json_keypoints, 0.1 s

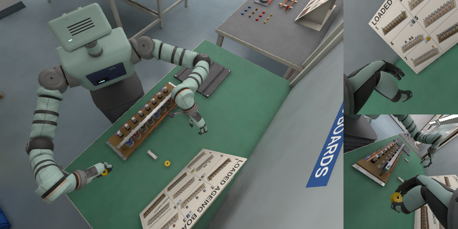R 594 -171 131, 0 0 -100, -17 98 0, 21, tips 12 21 105, 20 55 106, 5 55 105. L 603 271 123, 0 0 -100, -91 -42 0, 38, tips 12 -14 104, 20 -65 105, 5 -65 105. Base. Camera 822 55 832, -42 18 -89, 45 89 -3
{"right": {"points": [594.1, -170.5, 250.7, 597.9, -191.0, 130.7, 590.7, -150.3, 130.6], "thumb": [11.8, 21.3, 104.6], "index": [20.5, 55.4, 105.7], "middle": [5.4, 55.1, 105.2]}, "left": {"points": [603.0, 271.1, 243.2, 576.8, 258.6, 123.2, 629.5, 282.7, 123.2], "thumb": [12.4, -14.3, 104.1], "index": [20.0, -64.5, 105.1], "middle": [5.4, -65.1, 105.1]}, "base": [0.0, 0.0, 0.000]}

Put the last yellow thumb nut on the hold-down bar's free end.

{"right": {"points": [594.8, -171.3, 250.1, 597.2, -184.0, 130.1, 592.7, -158.5, 130.1], "thumb": [12.7, 32.0, 102.3], "index": [18.6, 49.2, 103.6], "middle": [5.3, 52.0, 103.8]}, "left": {"points": [622.0, 216.2, 229.2, 596.7, 199.8, 109.3, 647.5, 231.7, 109.2], "thumb": [12.5, -13.1, 104.1], "index": [20.0, -65.5, 105.1], "middle": [5.3, -66.0, 105.1]}, "base": [0.2, 0.1, 0.000]}
